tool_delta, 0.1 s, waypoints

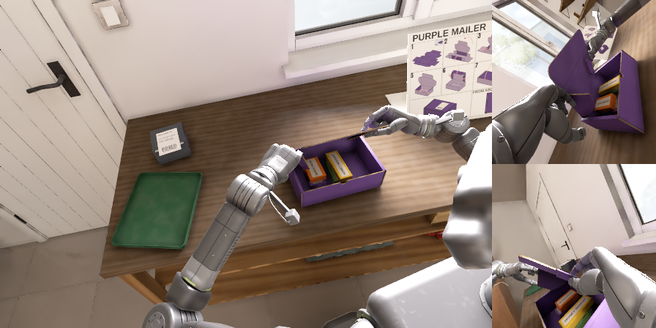R 257 616 603, -89 24 -39, -46 -45 77, 0, tips 13 44 123, 17 58 124, 7 45 63, -10 43 56, -22 42 51. L 29 626 515, 8 82 57, -66 47 -58, 32, tips 15 -13 124, 15 -78 125, 6 -43 75, -10 -40 66, -21 -39 60. Base. Camera 770, -11 75 65, 99 14 0

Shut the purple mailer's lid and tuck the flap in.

R484473509503495487501t504533481i506467481m500500500r500500500l500500500 L510473463484503540502t500500500i499496500m500500500r500500500l501500500 B500500500
